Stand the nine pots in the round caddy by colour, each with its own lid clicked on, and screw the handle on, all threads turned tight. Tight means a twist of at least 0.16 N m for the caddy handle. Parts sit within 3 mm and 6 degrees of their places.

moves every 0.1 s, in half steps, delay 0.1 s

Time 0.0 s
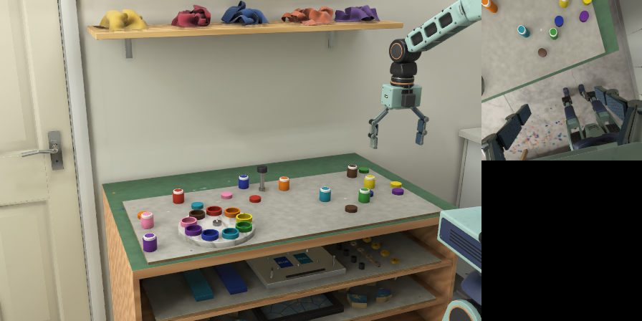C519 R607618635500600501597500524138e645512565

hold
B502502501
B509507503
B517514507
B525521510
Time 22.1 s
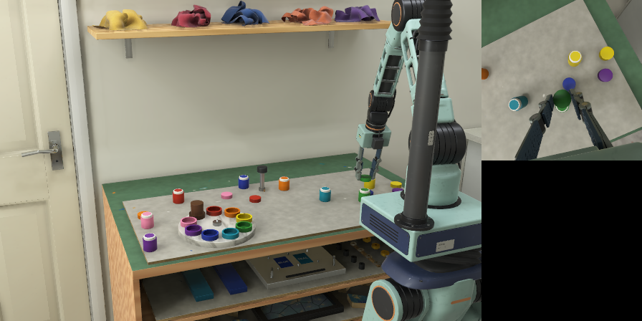C519 R601662692496596526599500516039e606523622

R497510486
R499504497
hold
hold
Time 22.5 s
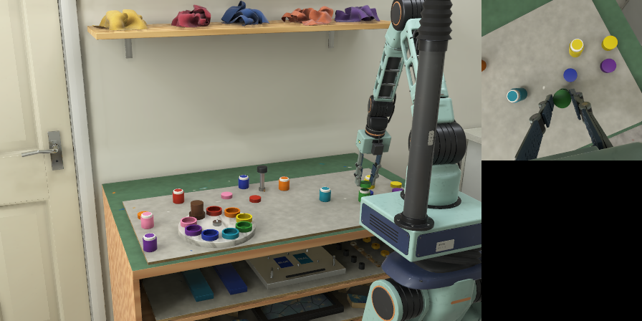C519 R600664688496597525599500516039e606523622

R502510501
R503520502
R502522504502500501500
R500520500
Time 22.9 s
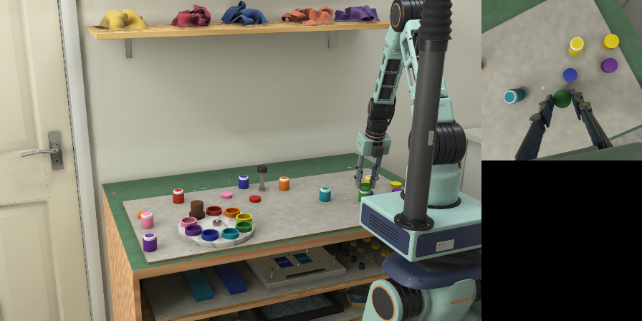C519 R600667688496597525599500516039e606524624

R498520499
R500524500
R502524501
R501528498
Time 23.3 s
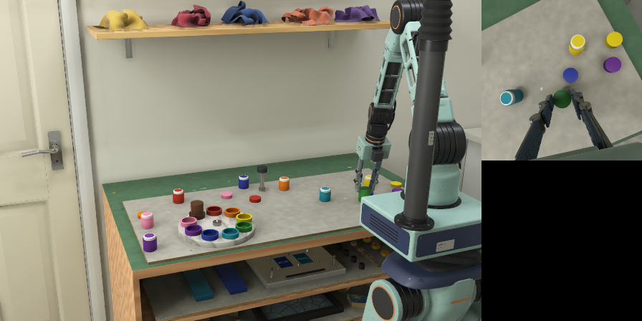C519 R600670688495596527599500517039e607526627

R500530500498500499500
hold
hold
hold
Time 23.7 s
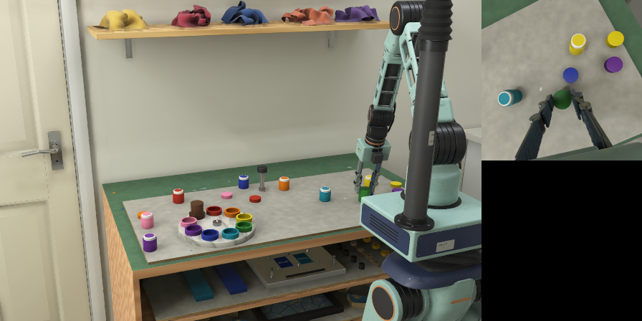C519 R600671688495596527599500517039e607527628

R499500497
R493482496
R476460485498494499500
R456450472500490500500
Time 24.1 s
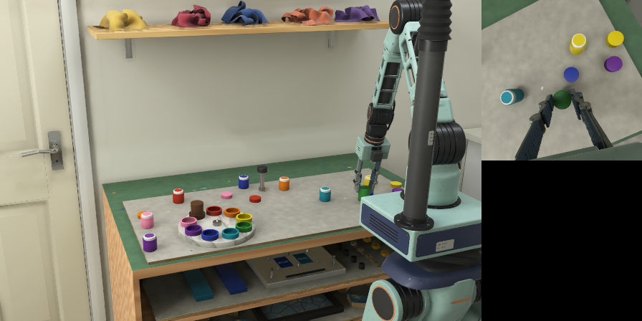C519 R599669688495596526599500517039e606526626

R435462461500486500500
R418476454500482500500
R411484449500482500500
R411486447500482500500
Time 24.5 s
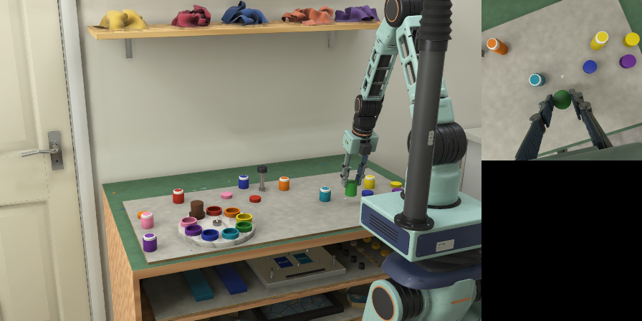C519 R583661679493596526596500528039e600520615

R411486447500480500500
R411488447500480500500
R411490447499480502500
R410492448499480502500
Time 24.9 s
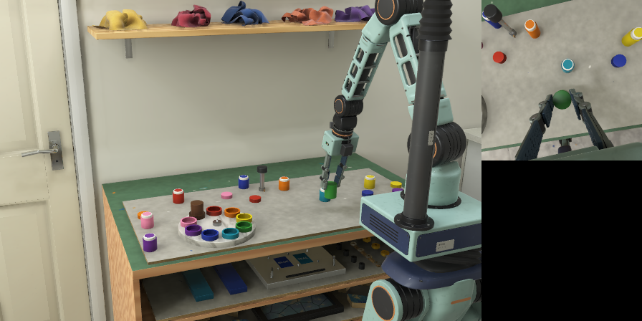C519 R564658667489596525591499542039e592518606

R410492448500480500500
R411492447502482501500
R409494445501482503500
R408496447499480502500
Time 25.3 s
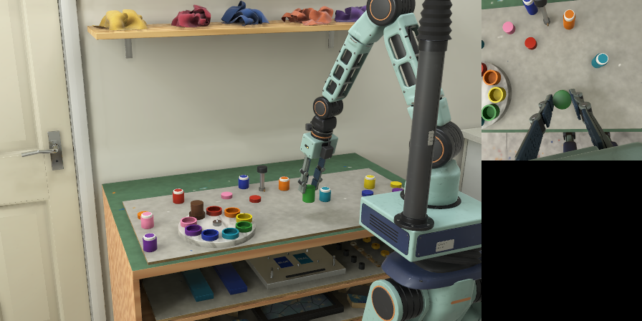C519 R544657655485596524584499555039e585517599

R410498448500480500500
R410498448500480500500
R409498445499480502500
R409500445499480502500
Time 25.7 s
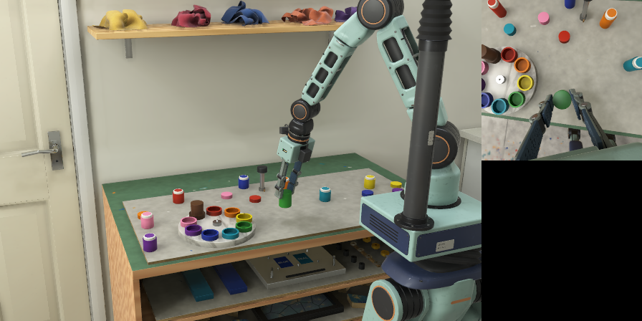C519 R523656643482596521574499567039e577519594

R411502447501480503500e460516477
R412504448501480503500
R418508451500482500500
R425512458500484500500
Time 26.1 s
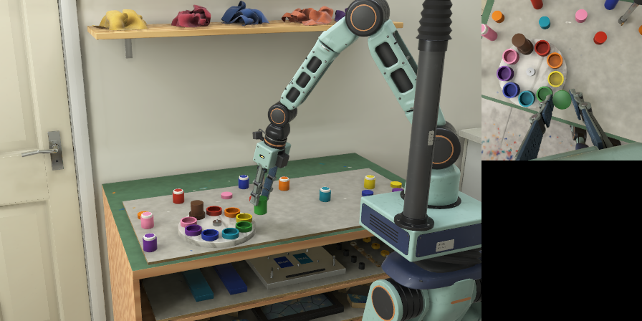C519 R504657631479596518564499577039e569523589

R446516469499490502500
R469516481501494503500
R488510493501496503500
hold
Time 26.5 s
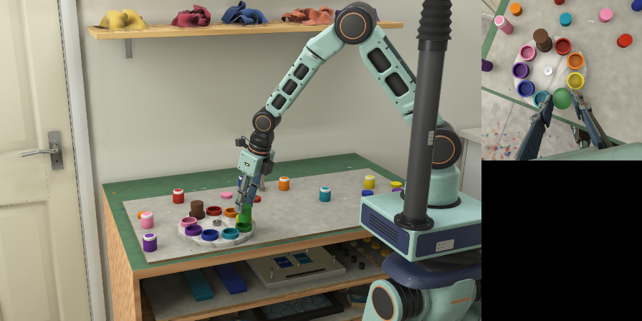C519 R494660625477596517558499581039e562527588

R502500501
hold
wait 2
R498506499
R498512496
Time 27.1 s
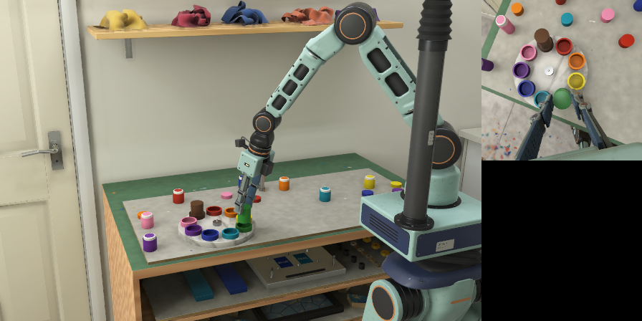C519 R494660625477596517558500582039e561527588

R498516496
R501516498
R500520500
R500522500
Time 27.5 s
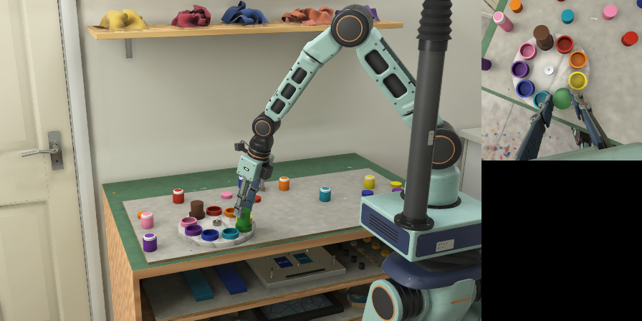C519 R493664625477596517558500582039e559529588

R500514500
hold
hold
R500500500500500500510
